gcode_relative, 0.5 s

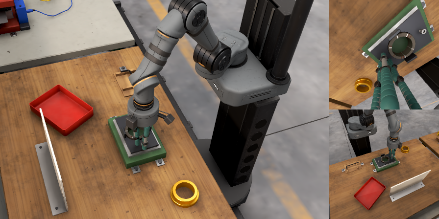R 482 202 69, -1 0 -100, 4 -100 0, 19. Base. Camera 820 1041 1209, -30 -61 -73, -92 38 6

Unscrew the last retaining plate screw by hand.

G91 G1 X-0.9 Y-0.2 Z-0.2 A0.0 B-0.3 C-59.9 S19.5
